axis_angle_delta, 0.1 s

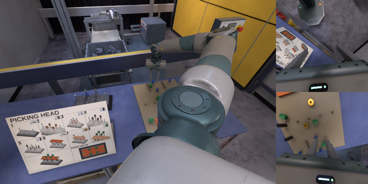R 325 -772 120, 0 1 -100, 95 31 0, 35. L 498 154 367, 0 0 -100, 0 100 0, 128. Base. Head -62 45. Camera 92 -75 725, 33 -63 -70, -89 -46 0

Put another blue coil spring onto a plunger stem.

right position: -3.1 -2.4 -2.4; rotation: -0.10 0.18 -0.98 2.8
left position: 0.0 0.0 0.0; rotation: -0.29 -0.95 -0.08 0.1
base: 0.0 0.0 0.0
